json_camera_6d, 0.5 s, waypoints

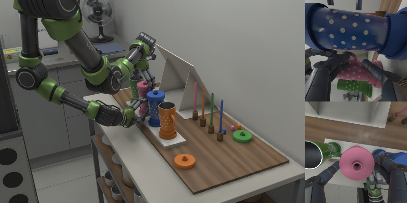R -36 -81 1611, 17 85 50, 61 31 -73, 73, tips 0 -44 145, 12 46 147, -12 46 147. L -27 19 1592, 71 -45 54, 14 85 51, 30, tips 0 24 146, 12 -23 146, -12 -23 147. Base. Camera 1698, -4 -90 -43
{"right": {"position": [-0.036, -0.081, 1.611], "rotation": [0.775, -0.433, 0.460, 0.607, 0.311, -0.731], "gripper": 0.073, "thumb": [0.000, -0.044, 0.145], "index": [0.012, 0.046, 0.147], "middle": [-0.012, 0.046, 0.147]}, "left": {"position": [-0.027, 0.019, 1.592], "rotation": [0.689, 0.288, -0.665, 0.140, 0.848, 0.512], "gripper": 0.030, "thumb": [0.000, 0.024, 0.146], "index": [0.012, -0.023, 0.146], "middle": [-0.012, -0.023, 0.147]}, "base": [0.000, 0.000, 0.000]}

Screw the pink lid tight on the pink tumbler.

{"right": {"position": [-0.037, -0.082, 1.614], "rotation": [0.974, -0.153, -0.166, -0.085, 0.431, -0.898], "gripper": 0.058, "thumb": [0.000, -0.031, 0.144], "index": [0.012, 0.035, 0.146], "middle": [-0.012, 0.035, 0.146]}, "left": {"position": [-0.026, 0.019, 1.593], "rotation": [0.690, 0.288, -0.665, 0.139, 0.848, 0.511], "gripper": 0.030, "thumb": [0.000, 0.024, 0.146], "index": [0.012, -0.023, 0.146], "middle": [-0.012, -0.023, 0.147]}, "base": [0.000, 0.000, 0.000]}
